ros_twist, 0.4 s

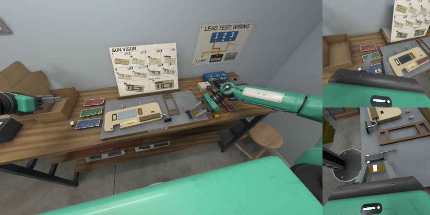R 504 -307 48, 0 72 -69, 100 0 0, 49. L 558 364 240, 73 -34 -59, -42 -91 -1, 30. Base. Head -12 48. Camera 131 -16 562, 65 -14 -74, -20 -98 0

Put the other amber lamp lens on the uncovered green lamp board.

right_twist: {linear: {x: -0.001, y: 0.001, z: 0.032}, angular: {x: 0.00, y: -0.02, z: 0.00}}
right_gripper: {position: 0.039}
left_twist: {linear: {x: 0.000, y: 0.000, z: 0.000}, angular: {x: 0.00, y: 0.00, z: 0.00}}
left_gripper: {position: 0.030}
cmd_vel: {linear: {x: 0.000, y: 0.000}, angular: {z: 0.000}}
head: {pan: 0.00, tilt: 0.00}
